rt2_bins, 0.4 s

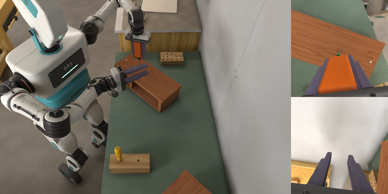R 398 239 319, 48 88 0, 1 0 -100, 40. L 258 384 226, 1 0 -100, -96 -28 -1, 42. Base. Camera 882 -467 1180, -35 51 -78, 83 56 -1

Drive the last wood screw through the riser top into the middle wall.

0 128 128 128 128 128 128 175 128 129 128 128 128 128 192 128 128 128
